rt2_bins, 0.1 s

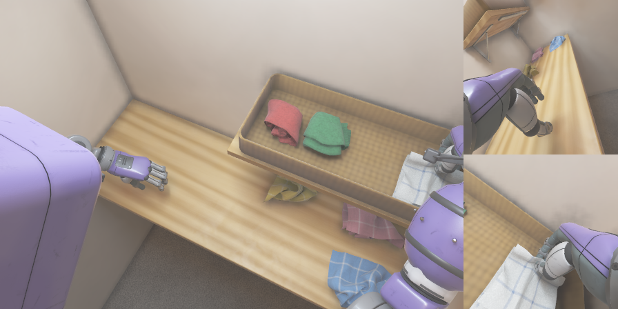R 616 -409 1143, -1 0 -100, 100 0 -1, 0, tips 16 46 121, 20 59 125, 4 56 123, -13 55 122. L 417 201 883, 8 -22 -97, -34 91 -24, 46, tips 15 -17 124, 21 -77 125, 4 -78 125, -13 -78 122. Base. Camera 183 -213 1748, 42 26 -87, 44 -90 -5

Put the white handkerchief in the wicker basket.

0 131 128 126 128 131 128 255 128 128 128 128 128 128 128 128 128 128 128 128 128 128 128 128 128 128 132 128 128 128 128 128 128 128 128 128 128 128 128 128 128 128
